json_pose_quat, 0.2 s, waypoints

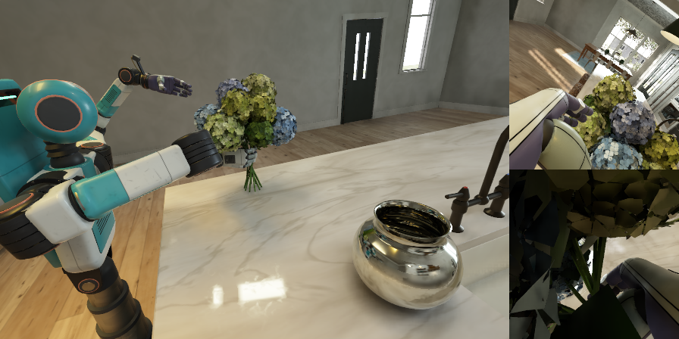R 596 205 182, 76 64 -11, 65 -76 0, 34, tips 15 22 122, 20 72 123, 4 70 123, -12 69 120, -28 68 108. L 359 366 445, 43 -84 -34, -88 -48 8, 93, tips 15 10 122, 21 -103 119, 4 -105 123, -13 -106 119, -28 -102 98. Camera 364 -684 496, 24 88 -40, 95 -30 -9
{"right": {"position": [0.596, 0.205, 0.182], "rotation": [0.229, -0.699, -0.256, -0.627], "gripper": 0.034, "thumb": [0.015, 0.022, 0.122], "index": [0.020, 0.072, 0.123], "middle": [0.004, 0.070, 0.123], "ring": [-0.012, 0.069, 0.120], "little": [-0.028, 0.068, 0.108]}, "left": {"position": [0.359, 0.366, 0.445], "rotation": [0.321, 0.716, -0.398, 0.475], "gripper": 0.093, "thumb": [0.015, 0.010, 0.122], "index": [0.021, -0.103, 0.119], "middle": [0.004, -0.105, 0.123], "ring": [-0.013, -0.106, 0.119], "little": [-0.028, -0.102, 0.098]}}

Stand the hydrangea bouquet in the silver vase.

{"right": {"position": [0.597, 0.201, 0.201], "rotation": [0.235, -0.690, -0.251, -0.637], "gripper": 0.019, "thumb": [0.018, 0.052, 0.111], "index": [0.020, 0.056, 0.120], "middle": [0.004, 0.059, 0.120], "ring": [-0.012, 0.064, 0.118]}}
